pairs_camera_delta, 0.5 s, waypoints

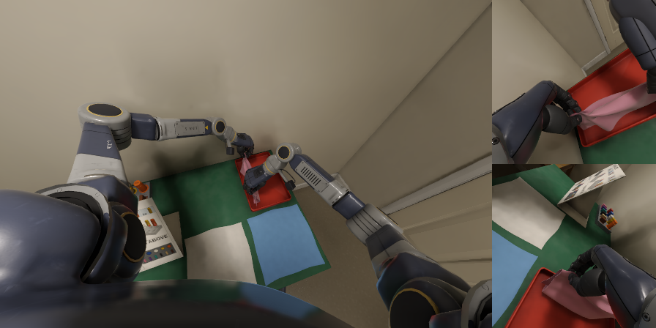R 37 111 697, 0 56 83, -97 21 -14, 0, tips 17 51 120, 22 62 126, 4 58 125, -13 53 122, -28 55 109. L -4 -42 780, 0 56 83, -94 28 -19, 1, tips 16 -41 124, 22 -56 126, 4 -56 126, -12 -49 121, -28 -51 109. Base. Head 12 56. Camera 755, 0 -56 -83

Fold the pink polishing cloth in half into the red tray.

R: position x=+0 y=+0 z=+0 thumb thumb_x=+0 thumb_y=+8 thumb_z=-4 index index_x=-1 index_y=-15 index_z=-5 middle middle_x=+0 middle_y=-5 middle_z=-3 ring ring_x=+0 ring_y=+0 ring_z=+0 little little_x=+0 little_y=+0 little_z=+0 | L: position x=-2 y=-2 z=+1 grip=-1 thumb thumb_x=+2 thumb_y=-20 thumb_z=-9 index index_x=-1 index_y=+13 index_z=-5 middle middle_x=+1 middle_y=+6 middle_z=-3 ring ring_x=+0 ring_y=+0 ring_z=+0 little little_x=+0 little_y=+0 little_z=+0 | base forward=+0 left=+0 turn_left=+0.0
